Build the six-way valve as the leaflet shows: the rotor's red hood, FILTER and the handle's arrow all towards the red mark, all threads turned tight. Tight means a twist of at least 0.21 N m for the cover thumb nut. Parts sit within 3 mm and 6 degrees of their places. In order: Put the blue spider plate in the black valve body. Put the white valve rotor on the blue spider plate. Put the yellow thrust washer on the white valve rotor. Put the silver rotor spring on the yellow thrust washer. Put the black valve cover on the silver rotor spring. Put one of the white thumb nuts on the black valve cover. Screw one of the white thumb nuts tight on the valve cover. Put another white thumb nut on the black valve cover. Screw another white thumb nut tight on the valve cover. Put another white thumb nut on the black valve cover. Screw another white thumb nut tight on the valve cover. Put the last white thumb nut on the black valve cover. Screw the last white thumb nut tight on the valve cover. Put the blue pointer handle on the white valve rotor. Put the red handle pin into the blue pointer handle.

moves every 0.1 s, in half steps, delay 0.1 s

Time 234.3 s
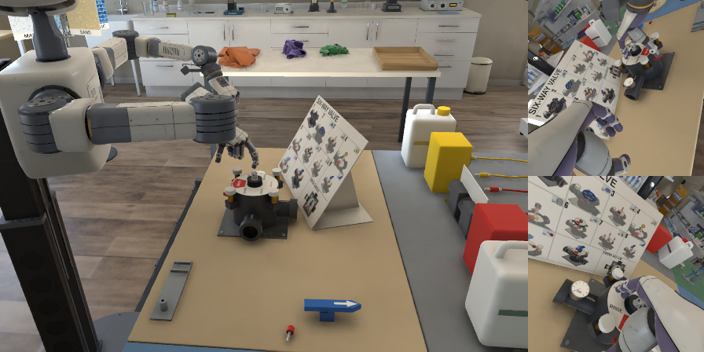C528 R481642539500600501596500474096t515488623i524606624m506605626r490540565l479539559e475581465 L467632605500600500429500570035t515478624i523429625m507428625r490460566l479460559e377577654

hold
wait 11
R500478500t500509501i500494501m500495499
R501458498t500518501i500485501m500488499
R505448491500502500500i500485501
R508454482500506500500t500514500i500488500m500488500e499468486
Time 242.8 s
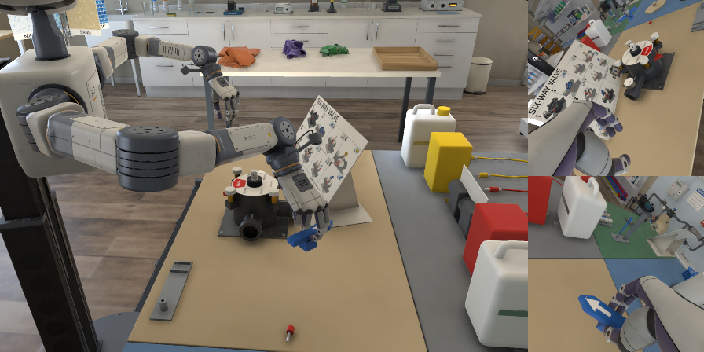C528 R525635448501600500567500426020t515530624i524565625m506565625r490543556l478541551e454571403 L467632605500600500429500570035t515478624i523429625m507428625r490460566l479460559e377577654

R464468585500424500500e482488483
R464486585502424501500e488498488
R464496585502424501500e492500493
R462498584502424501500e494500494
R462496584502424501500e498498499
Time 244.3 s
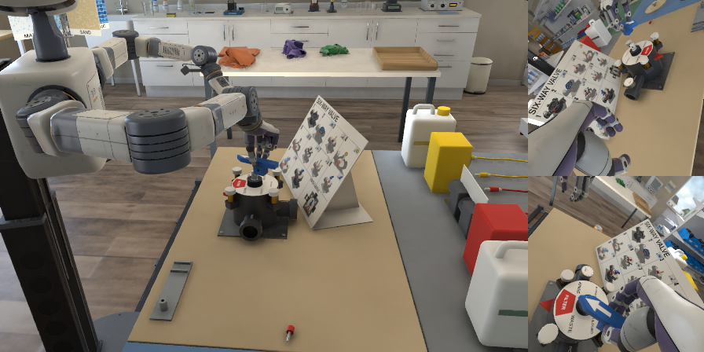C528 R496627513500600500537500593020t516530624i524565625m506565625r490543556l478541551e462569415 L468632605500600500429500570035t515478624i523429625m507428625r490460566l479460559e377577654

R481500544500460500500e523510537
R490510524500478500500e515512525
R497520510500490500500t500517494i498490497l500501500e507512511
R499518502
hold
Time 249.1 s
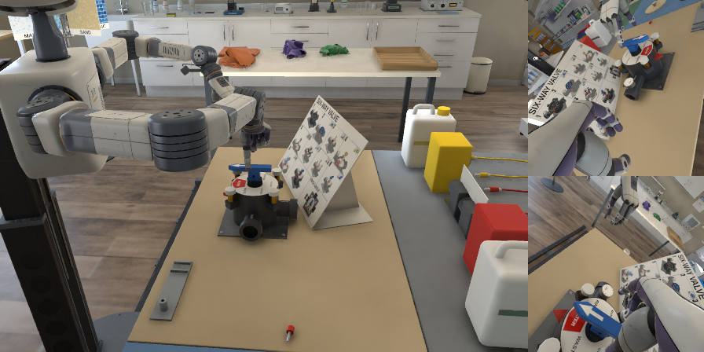C528 R492631521500600500511500599072t515488623i515606624m506543576r490540566l479539559e466573420 L467632605500600500429500570035t515478624i523429625m507428625r490460566l479460559e377577654

Rm500500498
R500494500t500512502i500488502
R500482496500502500500
R504480481499508497500t500513501i500486501
R507488460498518496500t500510500i500489500
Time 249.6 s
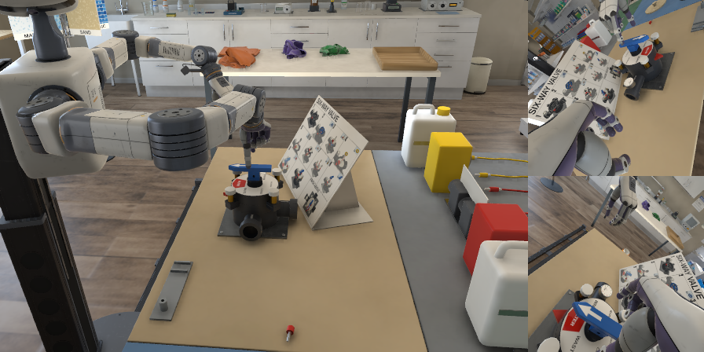C528 R493628520501600500513500599054t515500625i515593626m506543575r490540566l479539559e465572419 L468632605500600500429500570035t515478624i523429625m507428625r490460566l479460559e377577654

R512498428497532494500t500509500i500489500
R518498399494546490500t500510500i500489500e447482425
R523500379493554489500t500509500i500489500e435482417
R525500371493558489500t500508500i500489500
R526502366493562489500t500509500i500495500
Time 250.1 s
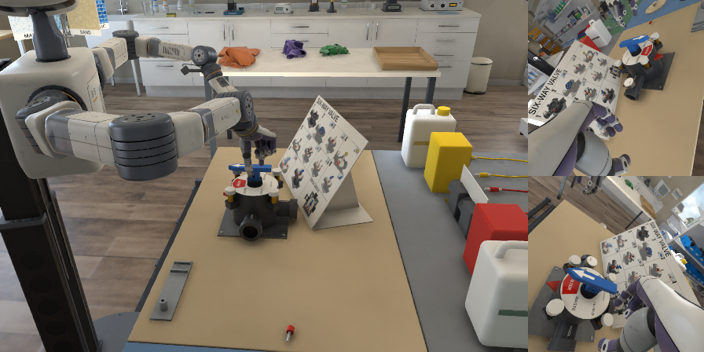C528 R498628494508599494551502586031t515514625i515576626m506543575r490540566l479539559e451569401 L467632605500600500429500570035t515478624i523429625m507428625r490460566l479460559e377577654

R527500365491562488500t500509500i500494500
R528500366490562489500t500501500i500498500
R527500367489562491500t500503499i500490499m500500499l500501500e442508456
R528504370486560492500t500504500i500498500m500501500
R529512373486558492500t500509498i500493498m500500499
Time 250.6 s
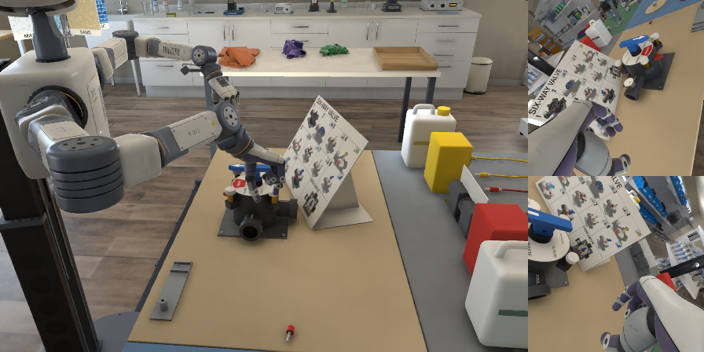C528 R504628459510598481588500547019t515521625i515567625m506543574r490540566l478539559e435572387 L467632605500600500429500570035t515478624i523429625m507428625r490460566l479460559e377577654

R527532384487554495500t500503500i500502500m500500501
R525556394488550497500
R522580404488544500500
R521598410487540502500e514516508
R521608413488540500500e522516510
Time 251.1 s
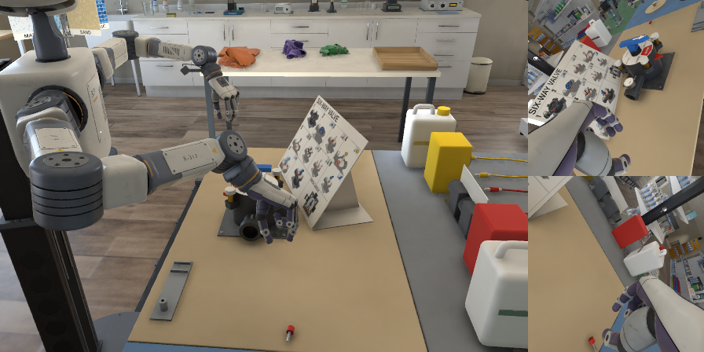C528 R510644432501595469600501506017t515524624i516569625m506543575r490540566l478539559e431577385 L467632605500600500429500570035t515478624i523429625m507428625r490460566l479460559e377577654

R522608415488540500500e530518516
R518600422490536501500e530520520
R516586433493530500500
R512568452494522499500
R505552475496512500500
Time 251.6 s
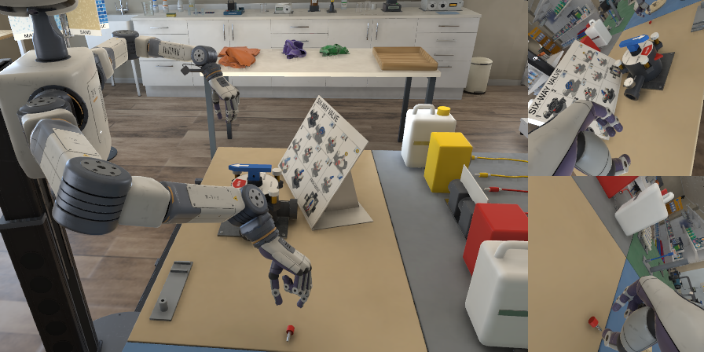C528 R514667413491592463597500477017t515524624i516569625m506543575r490540566l478539559e438582389 L468632605500600500429500570035t515478624i523429625m507428625r490460566l479460559e377577654

R501534491
hold
hold
hold
R501518498501502498500
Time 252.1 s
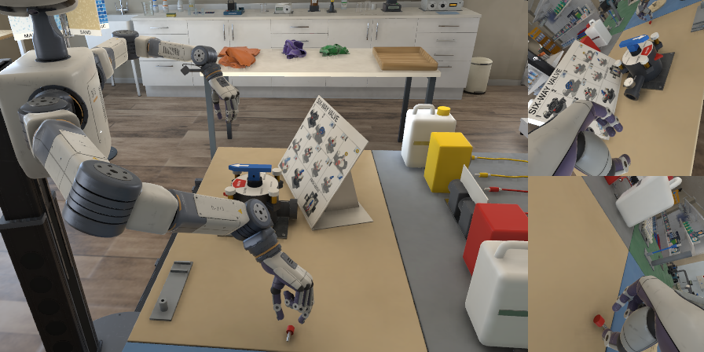C528 R514671412490592462597500475017t515524624i516569625m506543575r490540566l478539559e440584390 L467632605500600500429500570035t515478624i523429625m507428625r490460566l479460559e377577654

R501536498
R501542498
R500532500
hold
R500504500
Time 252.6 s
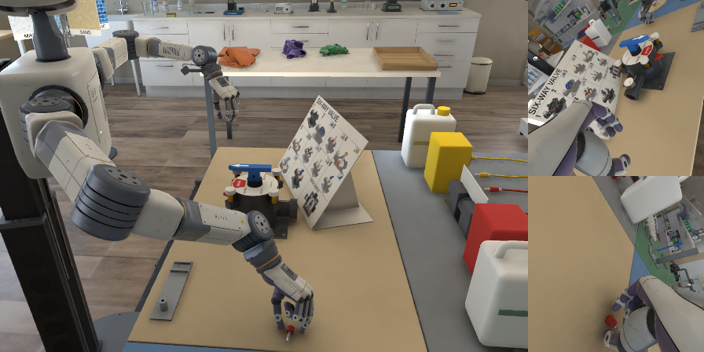C528 R514679412490592463597500474017t515524624i516569625m506543575r490540566l478539559e442587392 L468632605500600500429500570035t515478624i523429625m507428625r490460566l479460559e377577654

hold
R500502500t500505500i499496500
hold
Rt500505500i500495500
Rt501505500i501495500
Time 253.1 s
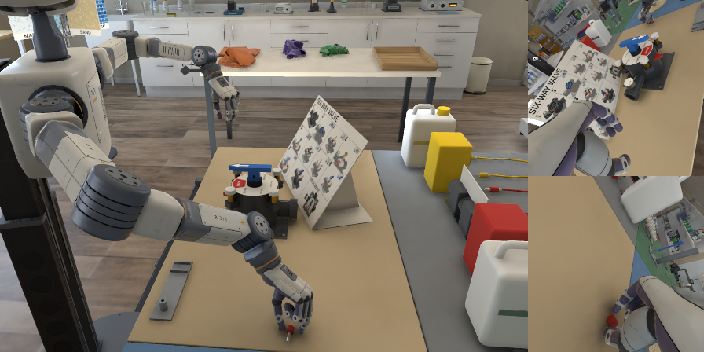C528 R514679412490592463597500474011t514528625i515565625m506543575r490540566l478539559e442587392 L467632605500600500429500570035t515478624i523429625m507428625r490460566l479460559e377577654

Rt501505500i501495500
Rt500505500i500495500
Rt500505500i500495500
Rt500505500i500494500
Rt501506498i501494498m500500499
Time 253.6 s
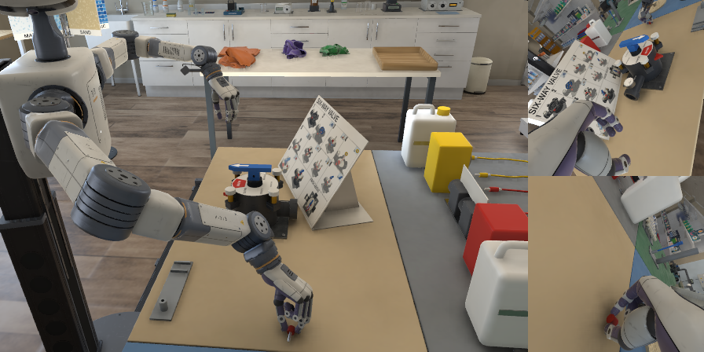C528 R514679412490592463597500474004t514533625i515560626m506543575r490540566l478539559e442587392 L467632605500600500429500570035t515478624i523429625m507428625r490460566l479460559e377577654

Rt502512495i502488495m500500497r500500497l501500498
Rt502517493i503483492
Rt501512496i502489496m500500497r500500497l501500497
Rt501507498i501493498m500500497r500500497
Rm500500497r500500497l500500498
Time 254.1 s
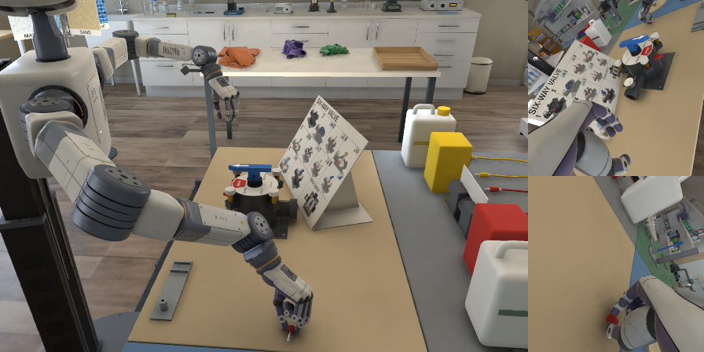C528 R514679412490592463597500474003t515534624i516559625m506544571r490540562l479540556e442587392 L467632605500600500429500570035t515478624i523429625m507428625r490460566l479460559e377577654

Rm500500497r500500497l500500498
Rm500500497r500500497l500500498
hold
R500498500m500500497r500501498l500501498
R500486500
R500472500
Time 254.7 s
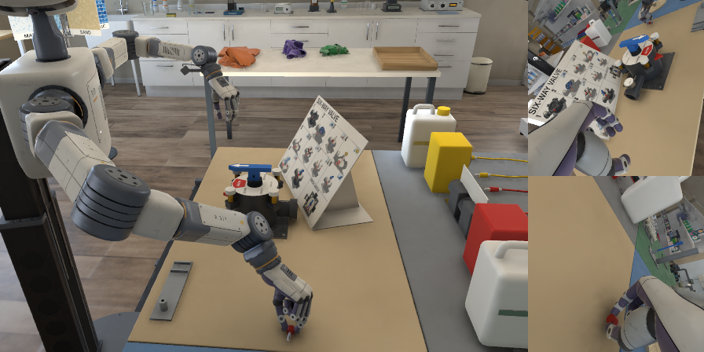C528 R514678412490592462597500474003t515533624i516560625m507544566r491541558l479540553e442587392 L468632605500600500429500570035t515478624i523429625m507428625r490460566l479460559e377577654

R499460506500494500500m500501498r499501499l500501499e491482492
R496454514500486500500
R491454532500468500500 L500500500
R486458547500452500500
R483454564500438500500
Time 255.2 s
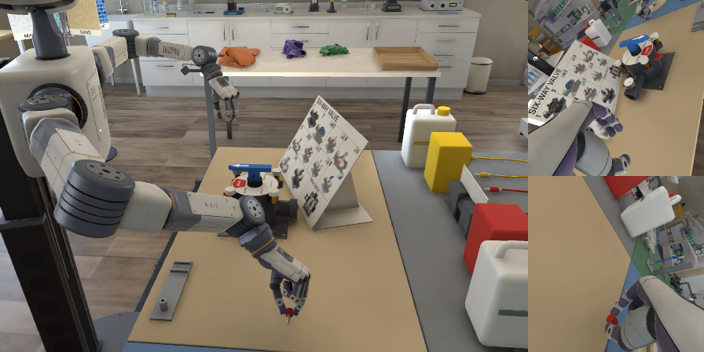C528 R513667418498592461600500495004t515533624i516560625m507545564r490542557l478541552e436582387 L468632605500600500429500570035t515478624i523429625m507428625r490460566l479460559e377576654

R480450569500430500500t501509498i502491497m500500499r500501499
R477448575500424500500t501511497i502489496
R478452573500426500500t501512497i502488496l500500499
R480458574500426500500t502514495i502486495r500501499
R481466572500424500500t502516495i502485495
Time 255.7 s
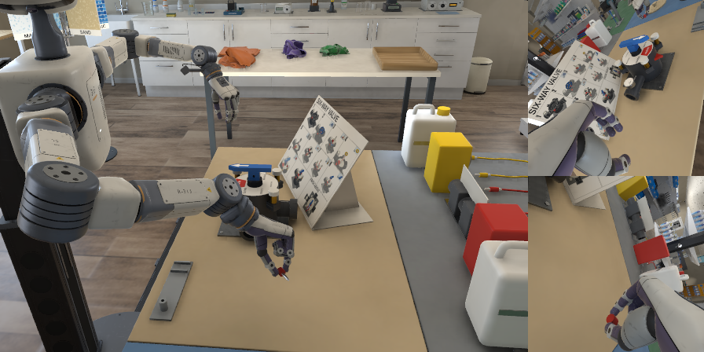C528 R508655437522592467583500556003t515534624i516559625m507545563r490542556l478541551e426580382 L467632605500600500429500570035t515478624i523429625m507428625r490460566l479460559e377576654

R481476572502424501500i503484494
R481486572502424501500
R482494570502426501500
R483496569502428501500
R485496568502428501500
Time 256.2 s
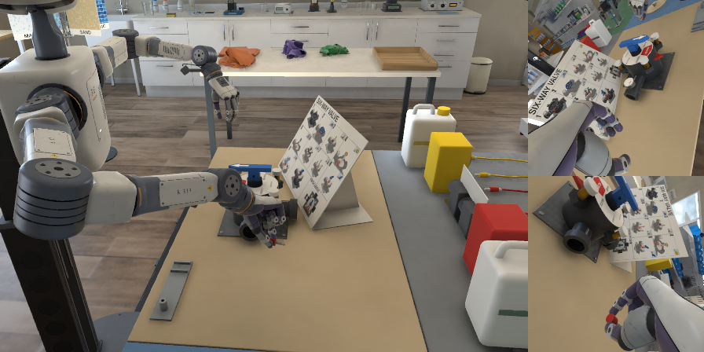C528 R504651456537592487531501595003t515534624i518559625m507545563r490543556l478541551e428578383 L467632605500600500429500570035t515478624i523429625m507428625r490460566l479460559e377576654

R485492568500428500500
R485490568500428500500
R484486570502426501500
R482484573502424501500
R484482574502424501500
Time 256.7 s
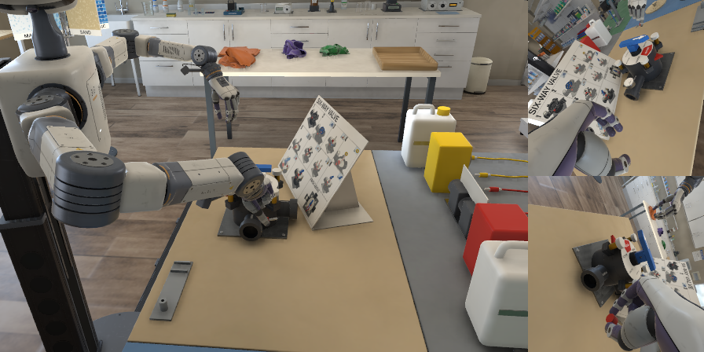C528 R500648474537592513467500594003t515534624i518559625m507545563r490543556l478541551e440578390 L468632605500600500429500570035t515478624i523429625m507428625r490460566l479460559e377576654

R487482573500424500500t503516495i501484494
R487482573500424500500e574504567
R487482573500424500500e574502576
R487482573500424500500e573500585
R489482570500428500500e566500588
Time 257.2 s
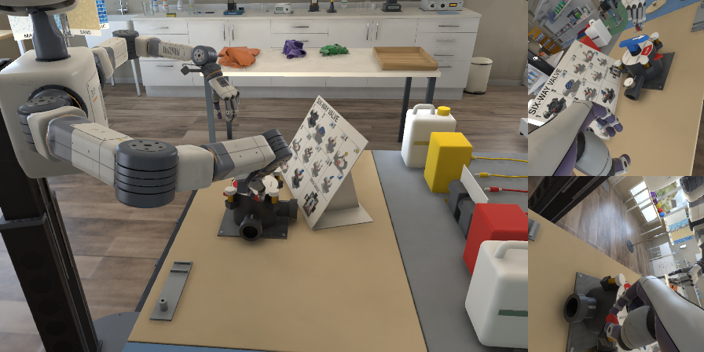C528 R495643494521592534415500553003t515534624i517559625m507545563r490543556l478541551e458580407 L468632605500600500429500570035t515478624i523429625m507428625r490460566l479460559e377577654

R488484567500432500500e561498594
R491490555500446500500e545498580
R492494542500460500500t503512496i501488496m500500499
R496504523500476500500t503506498i500493498
R497516510
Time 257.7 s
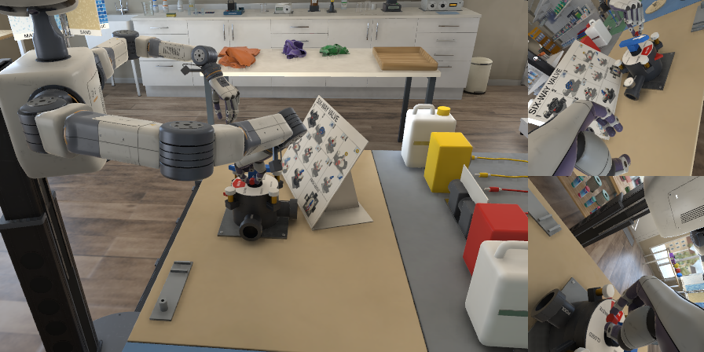C528 R493641507504592540401500512003t516534624i516559626m507545562r490543556l478541551e468580426 L468632605500600500429500570035t515478624i523429625m507428625r490460566l479460559e377577654

R499518502498498499500t501507498m500500501
Rt500507498r500500501
hold
hold
R502500501503496499500
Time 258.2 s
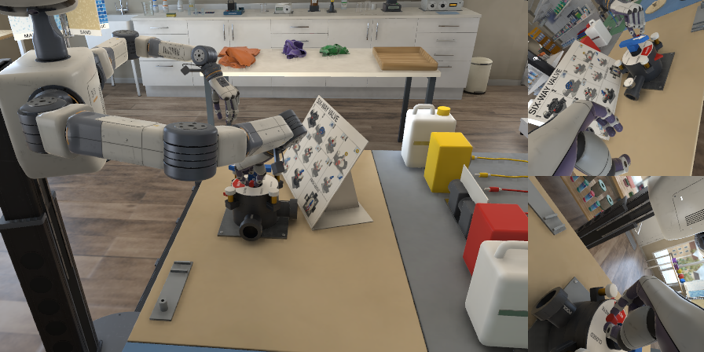C528 R492643507504592539401500511004t517534624i516560626m507545563r490543557l478541551e469581426 L468632605500600500429500570035t515478624i523429625m507428625r490460566l479460559e377577654

R502500504505488499500
R504500509507484500500
R503498511504486500500
R502498513503492499500
R500500512
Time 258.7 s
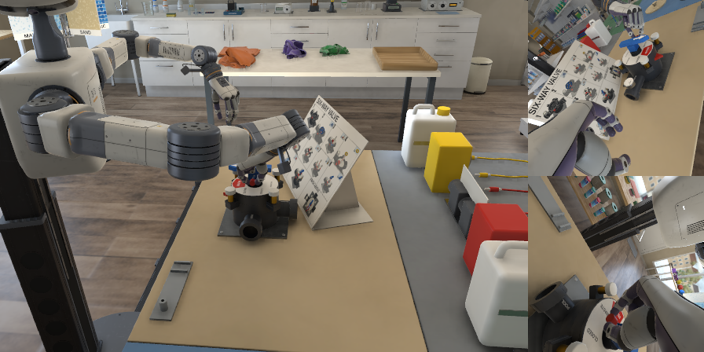C528 R493643509501590543400500501004t517534624i516560626m507545563r490543557l478541551e470582430 L468632605500600500429500570035t515478624i523429625m507428625r490460566l479460559e377577654

R500500512
R503500511
R503500511
R502500513t499507498l501500501
R500500512
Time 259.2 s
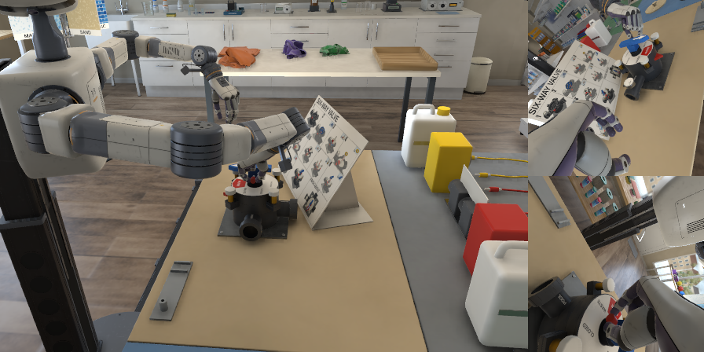C528 R493643512501590543400501501004t516534624i516560626m507545563r490543557l478541551e471583432 L468632605500600500429500570035t515478624i523429625m507428625r490460566l479460559e377577654

R500500512
R500500512e505494512
R502500513
R501500510
hold
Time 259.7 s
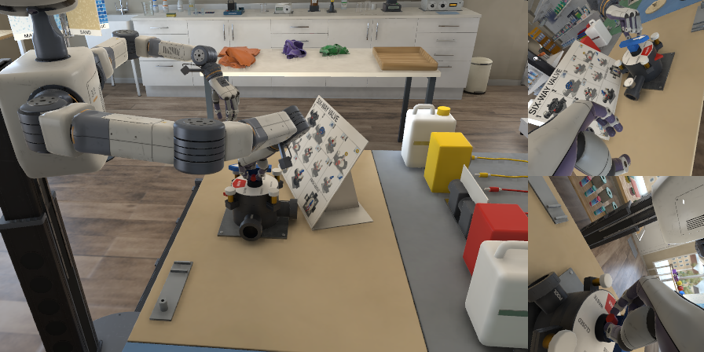C528 R494643515501590543400501501004t516534624i516560626m507545563r490543557l479541552e472582435 L468632605500600500429500570035t515478624i523429625m507428625r490460566l479460559e377577654

hold
R500500500
hold
Rt500505499i501493498
Rt500502499i500497499
Rt500499500i500501500
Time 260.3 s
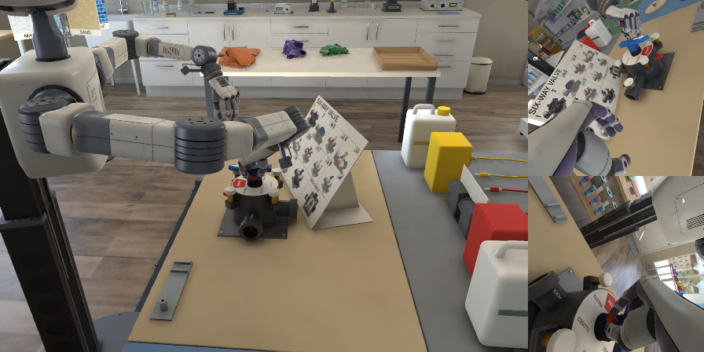C528 R494643515501590543400501501004t516533624i516560626m507545563r490543557l479541552e472582435 L468632605500600500429500570035t515478624i523429625m507428625r490460566l479460559e377577654

Rt500497500i500503500
Rt500496500i500505500
Rt500495500i499506500m500498503r500499502l500499502
Rt500497500i499504500m500500504r500498506l501497503
Rm500499504l500498505
